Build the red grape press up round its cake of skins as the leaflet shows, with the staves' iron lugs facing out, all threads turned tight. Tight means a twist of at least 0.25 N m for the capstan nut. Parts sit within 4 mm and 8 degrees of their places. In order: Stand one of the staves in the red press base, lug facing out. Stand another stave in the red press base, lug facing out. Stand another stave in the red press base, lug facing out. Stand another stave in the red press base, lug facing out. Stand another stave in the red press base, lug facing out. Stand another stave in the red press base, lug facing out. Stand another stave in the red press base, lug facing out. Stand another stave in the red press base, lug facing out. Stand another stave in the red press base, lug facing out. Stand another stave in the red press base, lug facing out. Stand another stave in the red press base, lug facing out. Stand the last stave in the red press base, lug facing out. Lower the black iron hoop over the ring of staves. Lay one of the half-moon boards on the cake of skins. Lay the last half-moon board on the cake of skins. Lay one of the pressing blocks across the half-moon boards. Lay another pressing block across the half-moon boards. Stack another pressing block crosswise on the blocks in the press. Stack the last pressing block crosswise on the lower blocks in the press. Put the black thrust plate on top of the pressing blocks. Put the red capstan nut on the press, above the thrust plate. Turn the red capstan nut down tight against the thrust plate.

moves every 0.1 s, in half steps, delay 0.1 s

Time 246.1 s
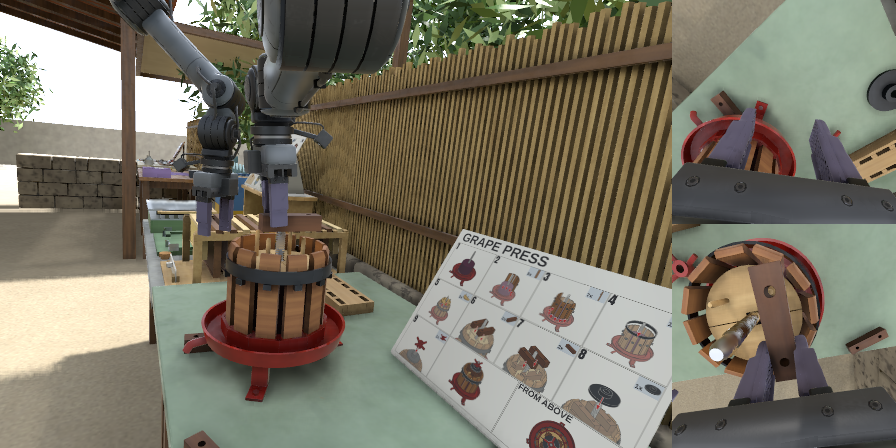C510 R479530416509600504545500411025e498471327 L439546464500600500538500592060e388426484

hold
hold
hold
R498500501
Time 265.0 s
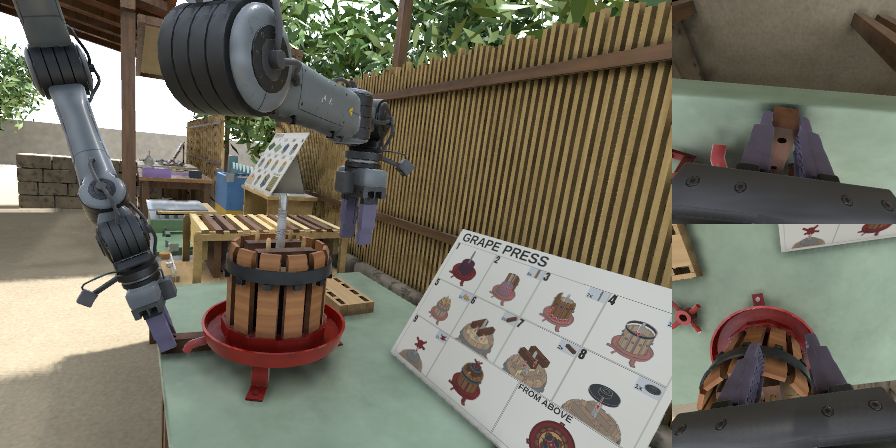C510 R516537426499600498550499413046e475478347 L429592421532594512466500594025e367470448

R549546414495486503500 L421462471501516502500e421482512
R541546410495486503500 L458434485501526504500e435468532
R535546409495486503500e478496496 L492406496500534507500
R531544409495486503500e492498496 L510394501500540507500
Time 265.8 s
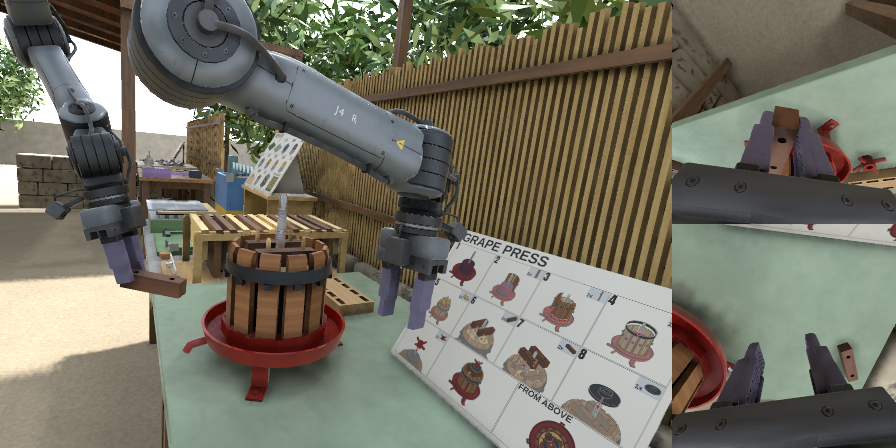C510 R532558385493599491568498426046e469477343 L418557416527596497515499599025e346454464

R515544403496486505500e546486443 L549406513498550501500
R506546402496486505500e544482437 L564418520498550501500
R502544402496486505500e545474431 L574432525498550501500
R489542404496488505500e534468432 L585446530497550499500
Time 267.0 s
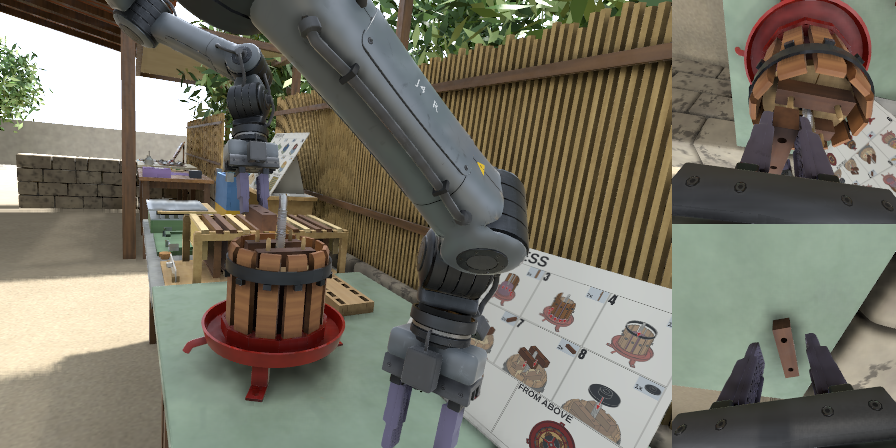C510 R530577344488598484580500441046e485466315 L467529432515594469589500545025e392434479

hold
hold
hold
L498502501499500498500
L497504502
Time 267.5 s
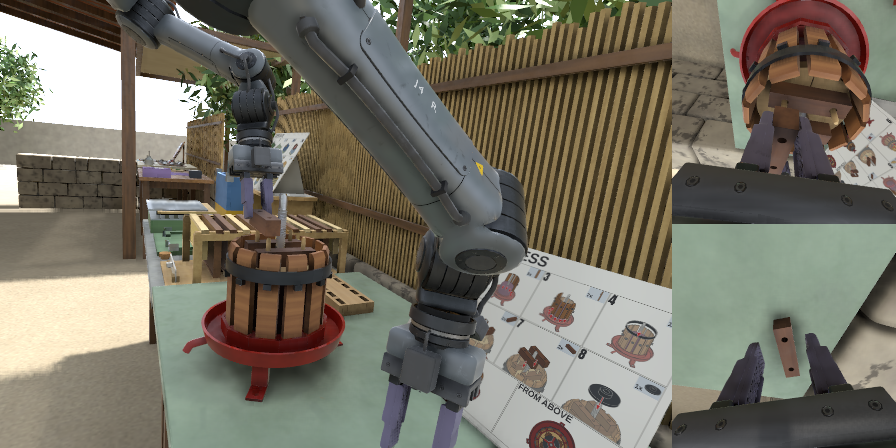C510 R530577344488598484580500441046e485466315 L468530433515594470589500545025e394435478

L496508501500498500500
L497510499
L498510501500498500500
L498510501
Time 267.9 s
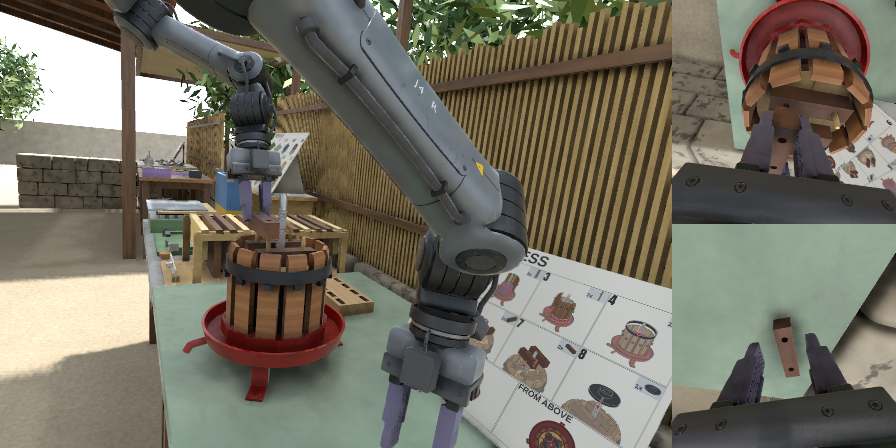C510 R530577344488598484580500441046e485466315 L468532433516594470589500546025e393436477

L500512500
L500512500
L500512500
L500510500
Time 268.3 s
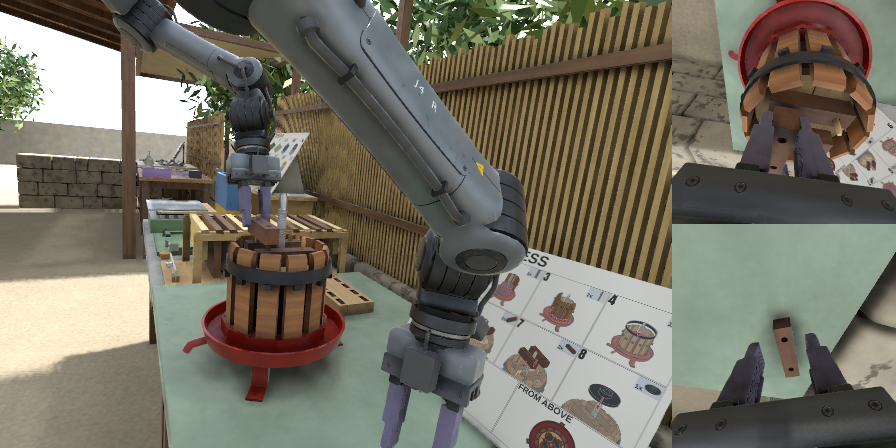C510 R530577344488598484580500441046e485466315 L468535433516594470589500546025e393437477

L500510500
L500510500
L500510500
L500510500
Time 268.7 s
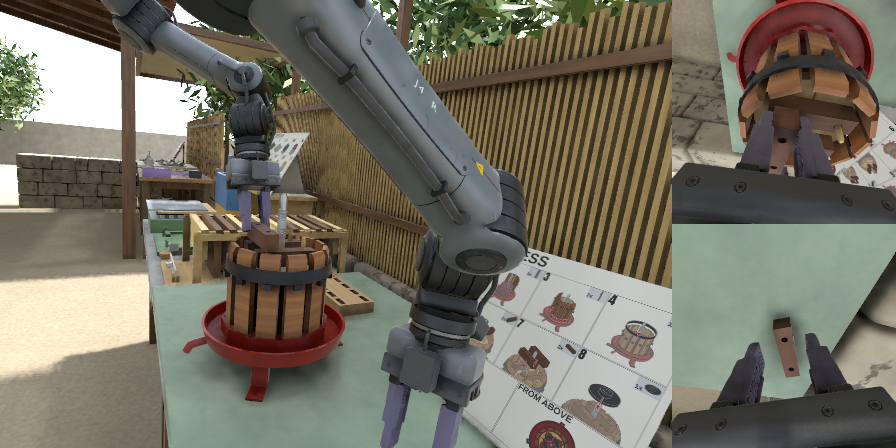C510 R530577344488598484580500441046e485466315 L468537433516594470589500546025e394438476

L500508500
L498506501
hold
L500500500500500500500
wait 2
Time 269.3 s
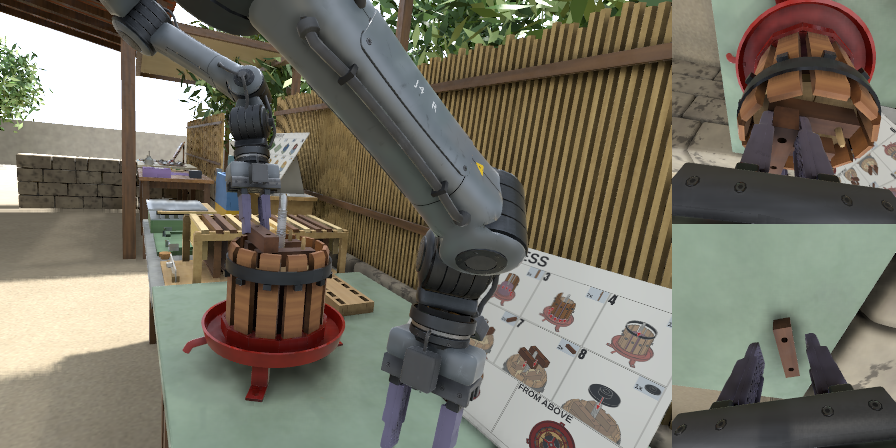C510 R530577344488598484580500441046e485466315 L468538433516594469589500546025e394439475

hold
hold
hold
L500500500500500500510
L500500500500500500509
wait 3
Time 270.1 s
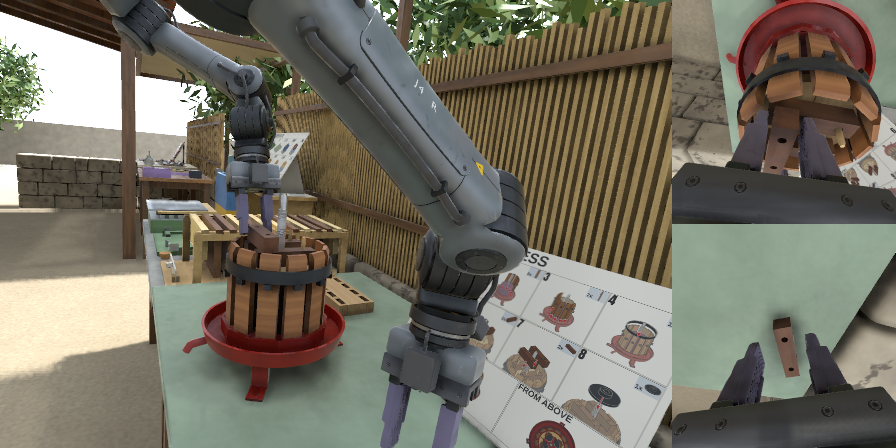C510 R530577344488598484580500441046e485466315 L468538433516594469589500546035e394439475

R494504494 L499486506
R487512485 L493468512
R480526477e516488484 L482450524508500504500
R477540477e521490488 L471438532519500511500
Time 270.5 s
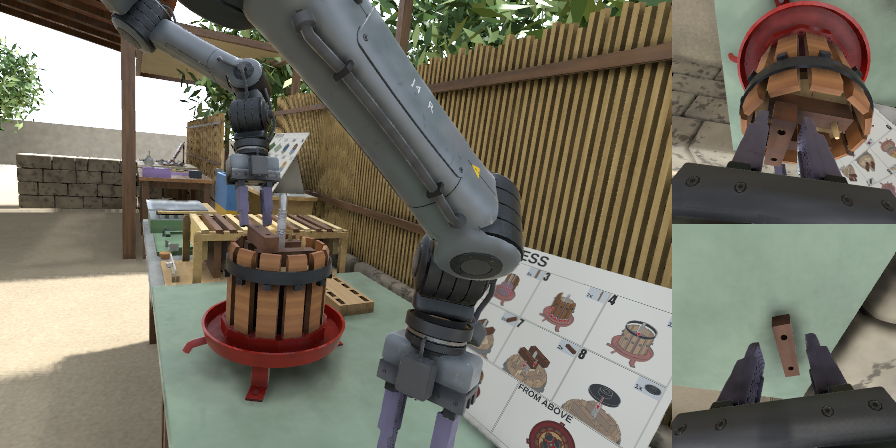C510 R529578343488598484580500440046e485465314 L467535434516594469589500546034e393437477

R485552481e527498501 L450450536530500516500
R488558486e536506514 L423480540538500520500
R493548490e529508519 L426500533531500518500
R497532492e519508514 L448504523519500511500
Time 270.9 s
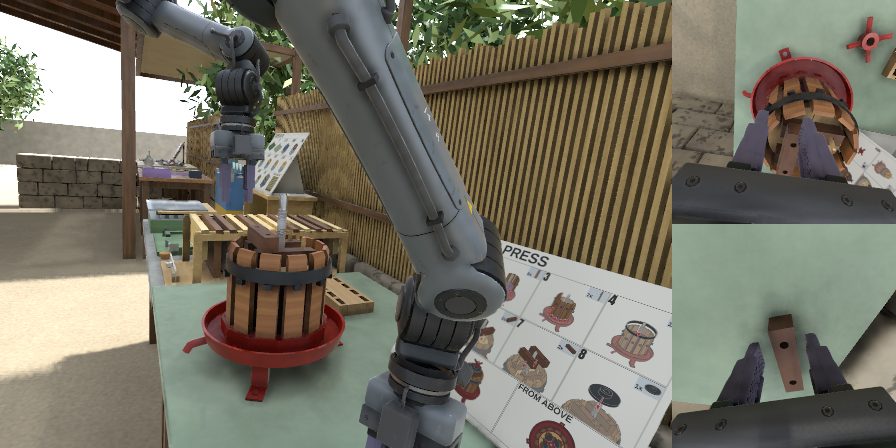C510 R524590338488598484580500441046e491465314 L454525443504600493589500546034e392428482

R499518498e513504508 L470504513512500507500
L491500504
hold
hold
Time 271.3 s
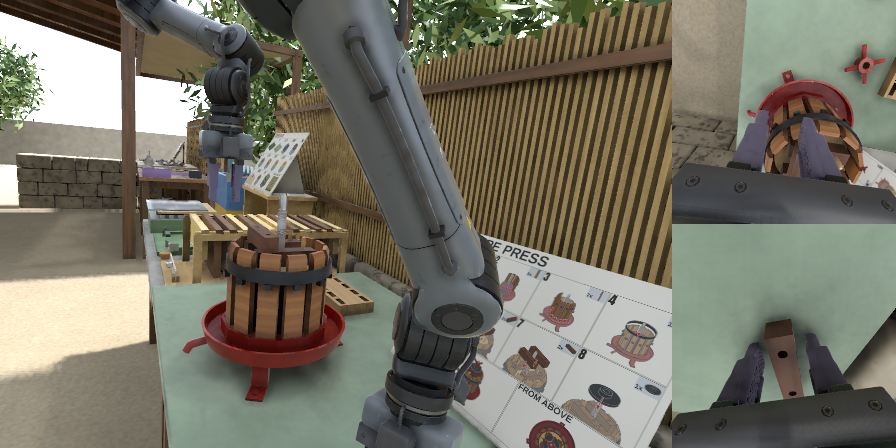C510 R524594337488598484580500441046e494465316 L448525445500600500589499546034e392427482

R500500500500500500468
R500500500
hold
hold
hold
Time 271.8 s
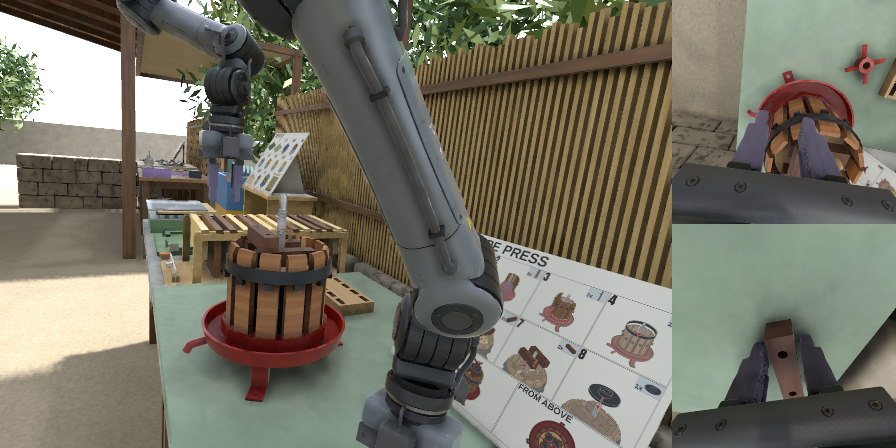C510 R524594338488598484580500441029e494465316 L448525445500600500589500546034e392427482

hold
hold
R498484501500502500500
R498462501500506500500
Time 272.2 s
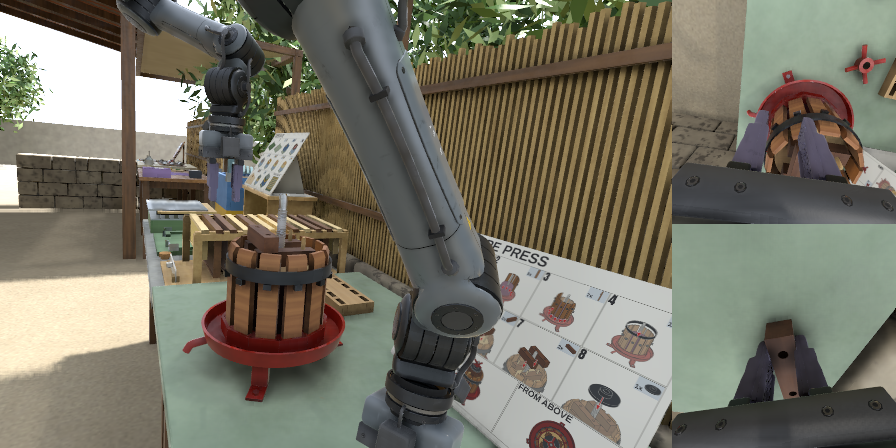C510 R524594338488598484580500441025e494465316 L448525445500600500589500546034e392427482

R493442514497528495500
R488428537492560488500e423498486
R481428551490576485500e403510510
R480436557492580484500e401514528
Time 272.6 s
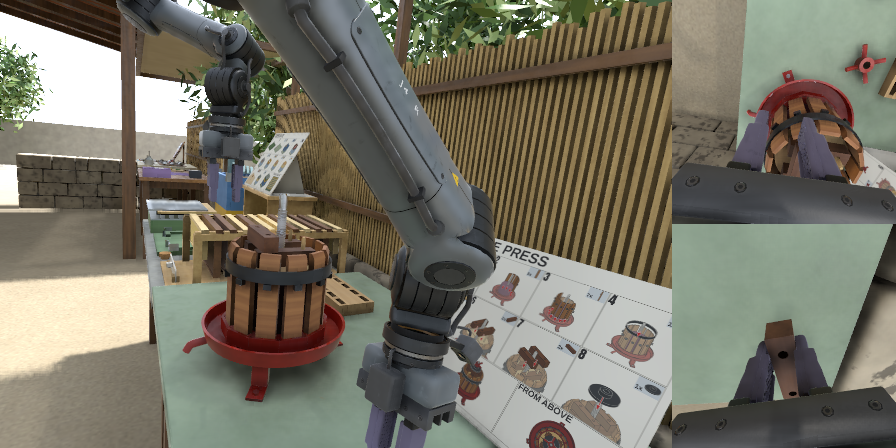C510 R522579343489598484558493419025e485463311 L448525445500600500589500546034e392427482

R480442559491582482500e405516542
R480446559491582482500e413514546
R480450559492582484500e425508546 L498500501
R480452557493582483500
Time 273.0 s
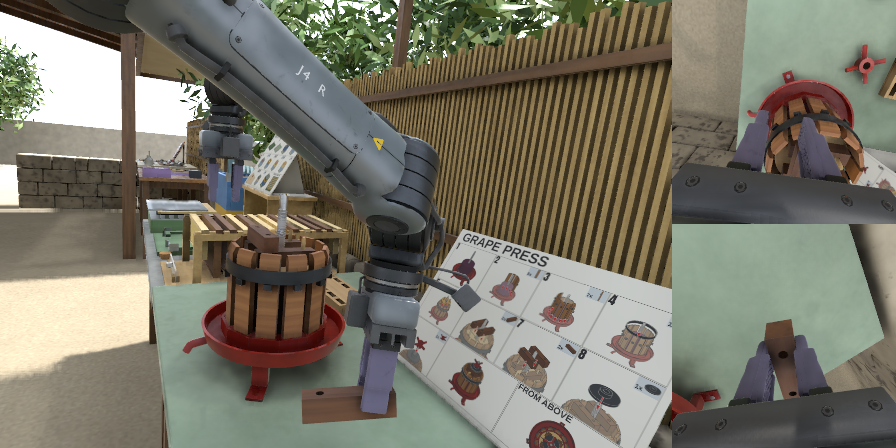C510 R518567356492598484498484401025e464466319 L448525445500600500589500546034e392427482

R482452556493582483500
R482454553494582484500
R484456554496580483500
R485456553496580483500
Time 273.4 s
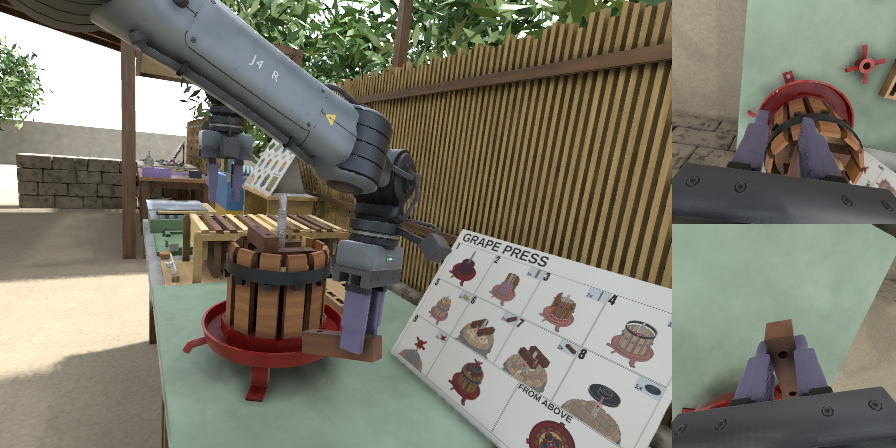C510 R514556368494599484438484423025e453466325 L448525445500600500589500546034e392427482

R487456549496580483500
R487458552496582483500
R490460553496582483500
R492460553498580482500
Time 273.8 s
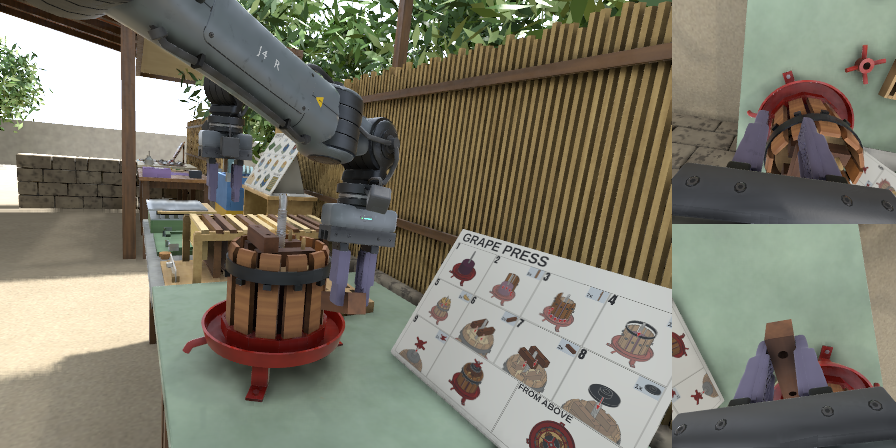C510 R511546380497599483403493475025e457465321 L448525445500600500589500546034e392427482

R494460555499582484500
R499462556499582484500
R509470559499582484500
R521478560500580483500
